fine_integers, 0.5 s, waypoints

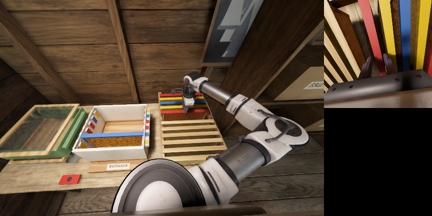R 696 -177 197, 0 0 -100, 100 -1 0, 32. Base. Camera 247 -4 732, 65 -4 -76, -5 -100 0
69554,-17665,19739,-22264,-22131,-45,3243,0,0,0

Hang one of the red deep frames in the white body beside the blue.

69571,-18204,16705,-22306,-22236,-91,3243,-16,23,1
